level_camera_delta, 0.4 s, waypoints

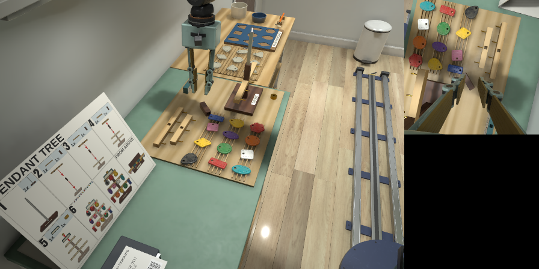R -6 669 989, -2 99 -12, -96 2 28, 37. Base. Camera 1656, 0 68 73, 100 0 0

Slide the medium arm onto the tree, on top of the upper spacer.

R500499500500500500500 B488614472
